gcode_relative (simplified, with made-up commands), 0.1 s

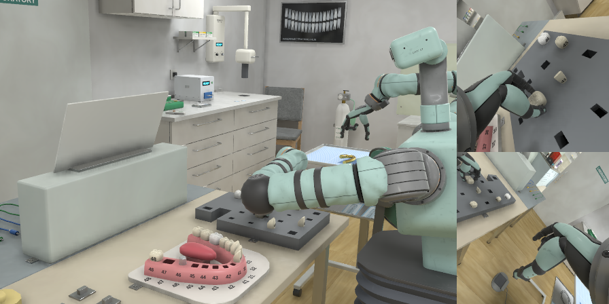R 350 -370 246, -1 -1 -100, 99 11 -1, 48, tips 13 -2 104, 13 80 105, 5 37 62. L 512 -7 47, 0 0 -100, -100 2 0, 16, tips 13 -19 105, 13 -59 105, 5 -36 62. Base. Camera -104 1231 556, 50 -84 -23, -86 -52 2

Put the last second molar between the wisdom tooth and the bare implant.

T1 G91 G1 X0.0 Y0.0 Z0.0 A0.0 B0.0 C0.0 S48.1
T2 G91 G1 X-0.2 Y0.4 Z1.1 A0.0 B0.0 C0.0 S0.2
T2 M100 (thumb) 0.5 -4.1 -1.5
T2 M100 (index) 0.4 4.6 -1.7
